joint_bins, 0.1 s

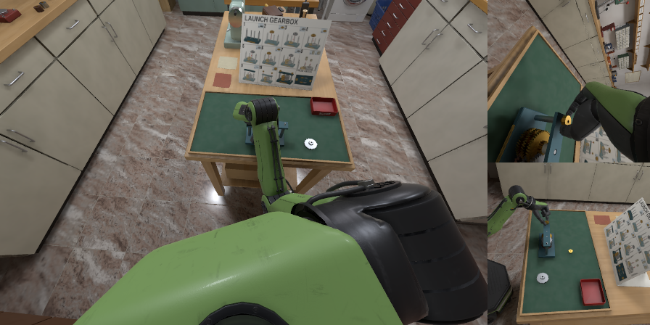R joints 15 -3 121 -91 -57, 534 -169 129, 33 -46 -83, 72 68 -10, 9, tips 16 30 125, 15 64 125, 6 44 64, -10 42 57. Torso joints 685. Base. Camera 110 -18 639, 43 -13 -89, -29 -96 0

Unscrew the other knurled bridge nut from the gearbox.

133 131 124 122 163 28 128 127 128 128 129 128 128 128 128 128 128 128 128 128 128 128
